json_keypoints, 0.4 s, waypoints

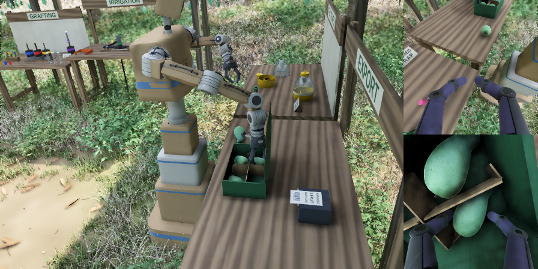R 506 -334 39, 4 0 -100, 48 88 2, 65, tips 0 -41 146, 0 40 146. L 288 342 182, 33 -64 -69, -88 -47 1, 14, tips 0 15 146, 0 -15 147. Base. Camera 629 -1609 921, -25 83 -49, 97 24 -9
{"right": {"points": [501.4, -334.5, 159.3, 485.7, -371.5, 38.5, 526.5, -297.0, 40.2], "thumb": [0.0, -41.3, 146.1], "index": [0.0, 40.3, 146.4]}, "left": {"points": [248.3, 419.0, 265.2, 273.4, 334.4, 182.1, 303.3, 350.2, 181.9], "thumb": [0.0, 15.5, 145.9], "index": [0.0, -14.9, 146.6]}, "base": [0.0, 0.0, 0.000]}

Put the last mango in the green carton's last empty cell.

{"right": {"points": [501.4, -334.5, 173.3, 485.5, -371.9, 52.5, 526.8, -296.7, 54.2], "thumb": [0.0, -41.0, 146.1], "index": [0.0, 40.0, 146.4]}, "left": {"points": [248.6, 418.9, 265.2, 273.6, 334.0, 182.4, 303.5, 349.8, 182.1], "index": [0.0, -15.6, 146.7]}, "base": [0.1, 0.5, 0.000]}
